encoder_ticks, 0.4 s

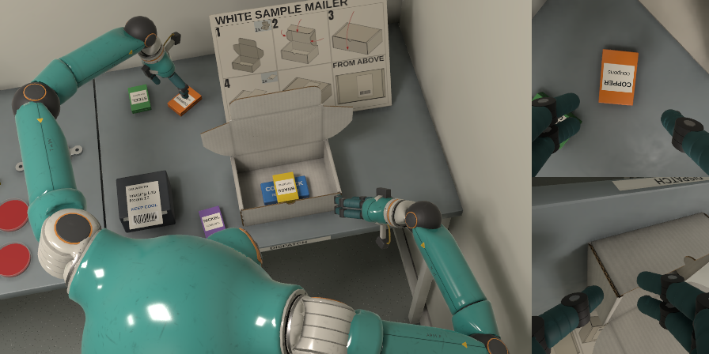R joints 22 64 -22 116 -87 49 86, 426 -180 89, 30 73 -62, -62 64 45, 28, tips 0 -23 145, 12 22 146, -12 22 146. L joints 86 62 -82 69 -83 68 -87, 605 324 107, 16 -8 -98, -38 -93 1, 69, tips 0 44 146, 12 -42 147, -12 -43 147. Torso joints 477. Base. Camera -427 -372 1659, 47 21 -86, 33 -94 -6
2303,2776,1795,3368,1053,2602,3030,28,0,-23,145,12,22,146,-12,22,146,3030,2751,1119,2832,1107,2821,1053,69,0,44,146,12,-42,147,-12,-43,147,477,0,0,2048

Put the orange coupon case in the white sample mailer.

2304,2775,1796,3367,1054,2602,3029,28,0,-23,145,12,22,146,-12,22,146,3024,2701,1124,2749,1109,2817,990,70,0,44,146,12,-42,147,-12,-42,147,476,0,0,2048
